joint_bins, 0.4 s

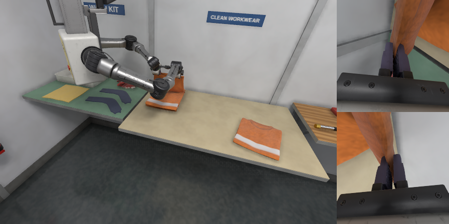R joints 61 37 -61 88 65 -54 -88, 674 -158 1033, 54 47 -70, 52 46 71, 7. L joints 89 0 -105 87 54 -104 38, 558 -23 1032, 54 47 -70, -53 -46 -72, 6. Torso joints 394. Base. Camera -126 -1194 1555, 47 68 -57, 84 -54 5

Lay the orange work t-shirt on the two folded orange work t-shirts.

112 147 127 147 126 134 131 0 122 112 116 127 136 133 150 13 126 128 128 128
